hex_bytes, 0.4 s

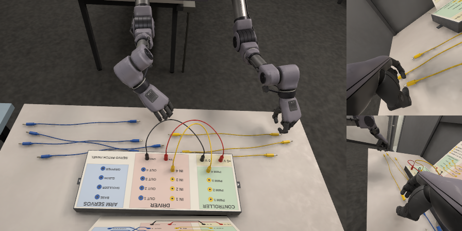R -5 732 594, 21 96 20, 74 -3 -67, 31, tips 15 24 124, 23 70 126, 5 70 125, -13 70 121, -33 71 109. L 474 797 567, 0 100 -1, -26 1 97, 12, tips 16 -27 109, 23 -65 110, 5 -43 74, -11 -40 66, -27 -38 60. Base. Camera 839, 3 79 61, 100 -4 0

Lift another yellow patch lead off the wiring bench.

800800800800800800AC580080080080080080080080080080080080080080080083E7788EE7F78017B2E0D800800800800800800800800800800800800800800800800800800
